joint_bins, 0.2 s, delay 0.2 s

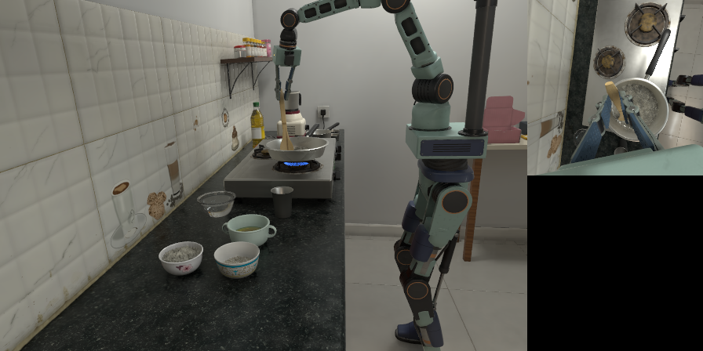R joints -40 26 -44 82 6 67 -114, 587 25 375, 19 -21 -96, -91 -41 -9, 20. Torso joints 444. Base. Camera 333 1489 501, 22 -93 -29, -97 -21 -6

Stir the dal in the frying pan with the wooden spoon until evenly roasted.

127 132 124 125 115 123 126 0 128 128 128 128
